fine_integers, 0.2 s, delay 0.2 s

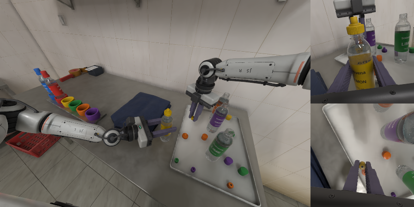R 553 -85 105, 0 0 -100, -68 -73 0, 17. L 475 23 109, 57 -81 -17, -82 -57 0, 50. Base. Head 14 40. Camera 152 20 505, 74 18 -64, 24 -97 0
55283,-8514,10537,-29208,11523,-27,1663,47469,2319,10924,18033,-9373,15204,4981,0,0,0,2395,6999

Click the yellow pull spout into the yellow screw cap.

55145,-1254,18517,-29949,9455,-2,1026,47456,2328,10932,18001,-9357,15226,4629,-8,-2,0,2419,7001
